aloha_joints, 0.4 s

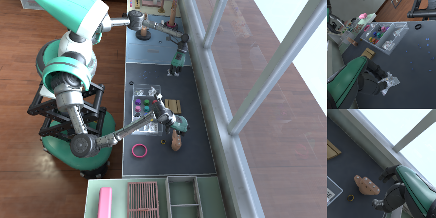R joints 58 61 -20 101 68 -83 7, 580 -341 926, 0 1 -100, 97 26 0, 54, tips 15 12 124, 24 81 125, 7 81 125, -10 40 67, -21 39 60. L joints 97 36 -84 60 121 -86 -87, 596 166 830, 0 -1 -100, 33 94 -1, 1, tips 15 -36 125, 24 -53 126, 6 -53 125, -10 -40 65, -22 -39 59. Torso joints 152. Base. Camera 398 -930 1827, 11 62 -78, 99 0 14
[1.700, 0.626, -1.460, 1.053, 2.116, -1.504, -1.511, 0.01, 0.015, -0.036, 0.125, 0.024, -0.053, 0.126, 0.006, -0.053, 0.125, -0.010, -0.040, 0.065, -0.022, -0.039, 0.059, 1.010, 1.057, -0.352, 1.771, 1.184, -1.446, 0.128, 0.56, 0.015, 0.012, 0.124, 0.024, 0.081, 0.125, 0.007, 0.081, 0.125, -0.010, 0.040, 0.067, -0.021, 0.039, 0.060, 0.152, 0.000, 0.000, 0.000]

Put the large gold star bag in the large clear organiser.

[1.732, 0.676, -1.499, 1.274, 2.103, -1.307, -1.233, 0.00, 0.015, -0.038, 0.124, 0.023, -0.051, 0.126, 0.006, -0.052, 0.125, -0.010, -0.040, 0.065, -0.022, -0.039, 0.059, 1.009, 1.057, -0.352, 1.771, 1.184, -1.445, 0.127, 0.56, 0.015, 0.012, 0.124, 0.024, 0.081, 0.125, 0.007, 0.081, 0.125, -0.010, 0.040, 0.066, -0.021, 0.039, 0.060, 0.153, 0.000, 0.000, 0.000]
